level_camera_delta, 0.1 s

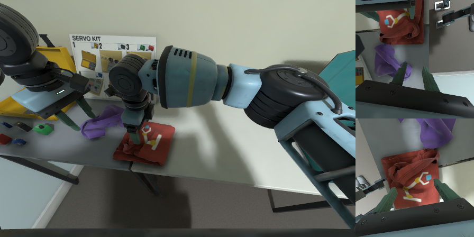R -129 344 255, -11 99 2, 13 0 99, 95. L -271 258 220, 0 100 1, -42 1 -91, 40. Base. Head 0 49. Camera 423, 0 75 66, 100 0 0

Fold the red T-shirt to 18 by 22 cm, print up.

R521501493501501507500 L500500500 B500500500
